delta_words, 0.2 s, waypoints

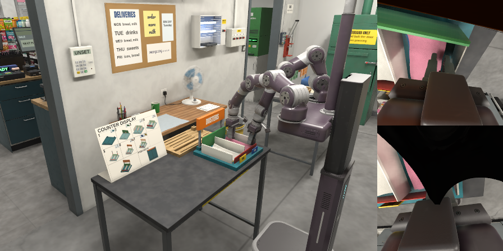R 393 758 1601, -20 97 12, 64 4 76, 17. L 284 762 1695, -3 100 -3, 65 4 76, 18. Base. Camera 832, 0 37 93, 100 1 0

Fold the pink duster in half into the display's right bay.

R left 2 up 20 tipaway 1 cw 1 L left 1 up 20 near 1 tipaway 0 B500500500
